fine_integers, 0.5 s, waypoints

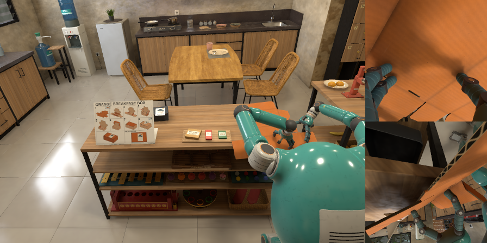R 591 -132 838, -30 63 -71, -93 -37 7, 126, tips 0 -101 127, 12 96 133, -12 96 133. L 540 -36 827, 51 -12 -85, 65 70 30, 103, tips 0 59 146, 12 -63 145, -12 -58 147. Base. Camera -727 520 1813, 84 6 -54, 3 -100 -6
59099,-13241,83797,-21364,14908,9274,12610,0,-10051,12711,1151,9570,13267,-1151,9576,13264,53989,-3589,82708,10406,23743,1405,10260,0,5930,14556,1151,-6294,14542,-1151,-5786,14686,0,0,0

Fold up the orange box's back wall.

58809,-12903,83578,-21893,14182,9841,12610,0,-9328,13294,1151,9647,13208,-1151,9651,13206,55139,-3616,81339,11263,26164,108,8767,0,5775,14605,1151,-5812,14725,-1151,-5823,14680,-14,9,4
